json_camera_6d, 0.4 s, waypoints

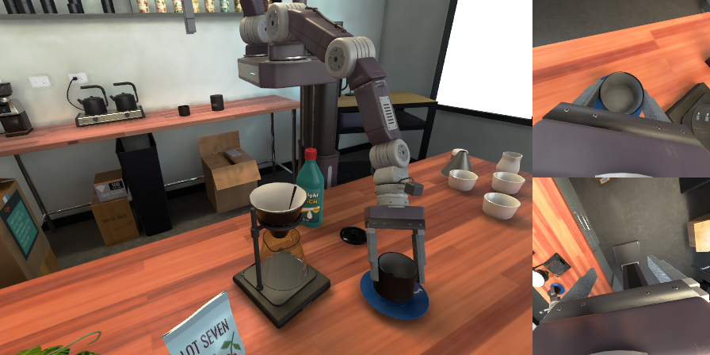R -248 -486 892, 5 90 44, -29 -41 86, 110. L 273 205 569, -4 98 -21, -99 -1 14, 78. Camera 1336, -5 -90 -44
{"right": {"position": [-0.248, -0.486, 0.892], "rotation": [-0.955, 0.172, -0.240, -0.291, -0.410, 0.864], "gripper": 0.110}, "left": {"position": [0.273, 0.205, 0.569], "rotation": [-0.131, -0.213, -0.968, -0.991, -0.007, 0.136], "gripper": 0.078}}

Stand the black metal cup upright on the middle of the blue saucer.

{"right": {"position": [-0.248, -0.486, 0.892], "rotation": [-0.955, 0.173, -0.240, -0.291, -0.409, 0.865], "gripper": 0.110}, "left": {"position": [0.273, 0.205, 0.569], "rotation": [-0.130, -0.215, -0.968, -0.991, -0.004, 0.134], "gripper": 0.068}}
